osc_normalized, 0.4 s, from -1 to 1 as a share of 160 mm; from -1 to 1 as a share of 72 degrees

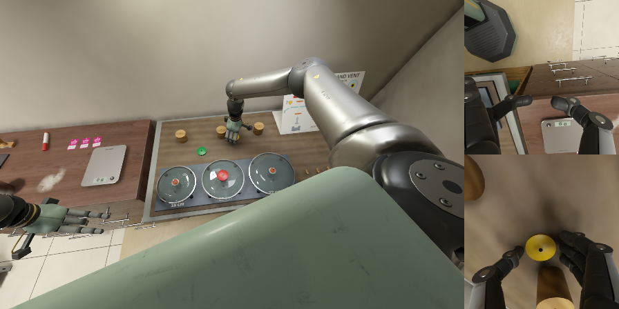R 611 -247 27, 0 1 -100, -70 71 0, 58, tips 0 -39 145, 23 38 147, 0 37 147, -23 37 147. L 383 442 156, 0 0 -100, 42 91 0, 27, tips 0 23 129, 23 -102 130, 0 -21 130, -23 -103 129. Base. Camera 115 -25 735, 47 -20 -86, -38 -92 0

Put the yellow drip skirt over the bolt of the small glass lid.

[-0.002, 0.000, 0.003, 0.001, 0.002, 0.000, 0.24, 0.000, 0.031, 0.000, 0.000, -0.032, -0.002, 0.000, -0.034, 0.000, 0.000, -0.034, -0.001, 0.000, 0.000, 0.000, 0.000, 0.000, 0.000, 0.58, 0.000, 0.000, 0.000, 0.000, 0.000, 0.000, 0.000, 0.000, 0.000, 0.000, 0.000, 0.000, 0.000, 0.000, 0.000]
